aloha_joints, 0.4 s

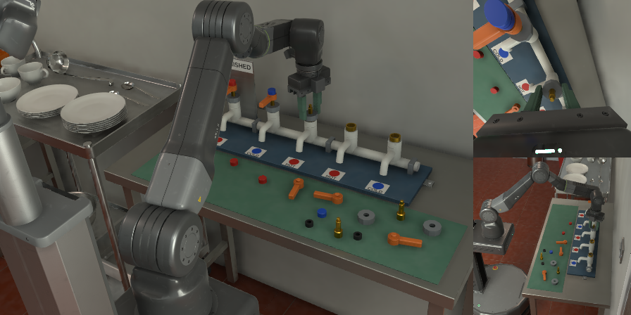R joints -11 58 48 0 75 -59, 734 61 113, 0 0 -100, 94 -35 0, 39. Torso joints 452. Base. Camera -482 -611 894, 66 51 -55, 56 -82 -9
[-0.185, 1.006, 0.831, 0.005, 1.302, -1.034, 0.36, 0.452, 0.000, 0.000, 0.000]

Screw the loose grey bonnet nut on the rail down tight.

[-0.184, 1.004, 0.835, 0.008, 1.303, -0.063, 0.30, 0.452, 0.000, 0.000, 0.000]
